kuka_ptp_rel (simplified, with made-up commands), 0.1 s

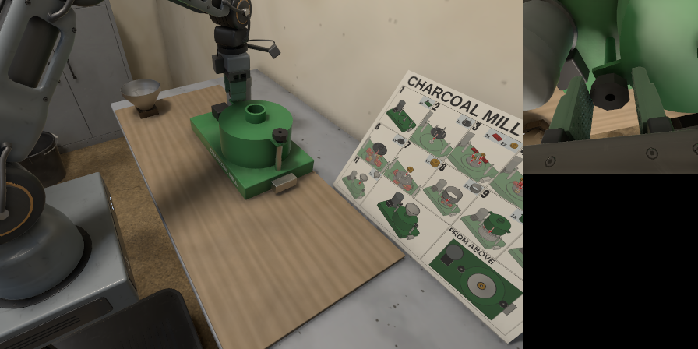R joints -25 36 81 0 63 -145, 540 227 165, 1 0 -100, -16 -99 0, 40. Torso joints 474. Base. Camera 243 -420 521, 37 64 -67, 87 -50 1

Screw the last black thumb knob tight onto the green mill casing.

PTP_REL {A1 0.00, A2 0.00, A3 0.02, A4 0.01, A5 -0.02, A6 -0.20}
GRIP(39.1)
